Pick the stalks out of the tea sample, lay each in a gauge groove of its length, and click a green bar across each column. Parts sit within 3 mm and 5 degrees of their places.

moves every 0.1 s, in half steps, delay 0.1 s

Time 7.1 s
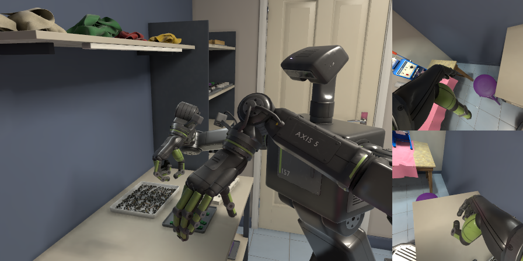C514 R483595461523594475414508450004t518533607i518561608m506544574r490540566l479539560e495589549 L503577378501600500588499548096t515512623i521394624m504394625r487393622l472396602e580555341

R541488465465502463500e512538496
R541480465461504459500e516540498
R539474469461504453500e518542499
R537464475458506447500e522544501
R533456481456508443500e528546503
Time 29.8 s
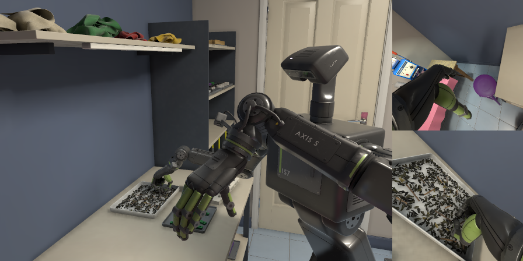C514 R458662588500600500402500518004t518533606i518561608m506544574r490540566l478539560e554624566 L503577378501600500588499548096t515512623i521394624m504394625r487393622l472396602e580555341

hold
hold
hold
R502502492500508500500
R502506484500514500500
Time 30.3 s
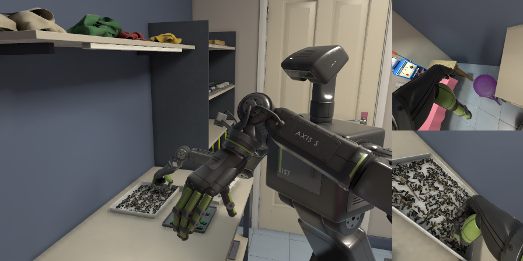C514 R458662589500600500402500519004t518533606i518561608m506544574r490540566l478539560e554624566 L503577379501600500588499548096t515512623i521394624m504394625r487393622l472396602e580555341

R499510480500518500500
R499510478500518500500
R499514476500512500500
R497516478500506500500
R498508486
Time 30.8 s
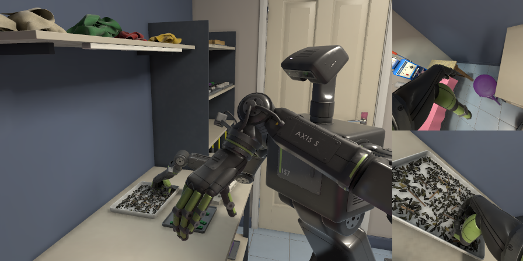C514 R458666583500600500405500532004t518533606i518561608m506544574r490540566l478539560e554628562 L503577378501600500588499548096t515512623i521394624m504394625r487393622l472396602e580555341

hold
hold
hold
R502498500
R502502500
